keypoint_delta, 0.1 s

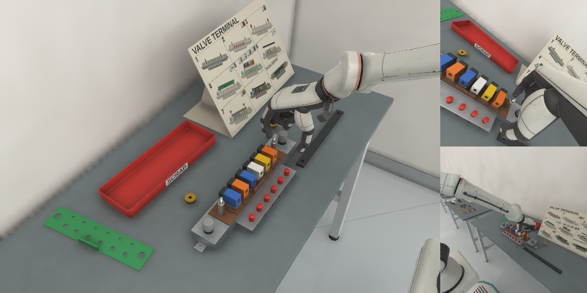R 165 767 823, -1 100 1, -82 -1 57, 48, tips 21 20 177, 21 115 178, 9 62 105, -14 57 93, -31 56 84. Base. Camera 1695, -1 69 72, 100 1 0

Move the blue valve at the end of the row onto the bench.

R463500464495500502503500495t500504499i501494499m499500500r500500500l501500499 B500500500
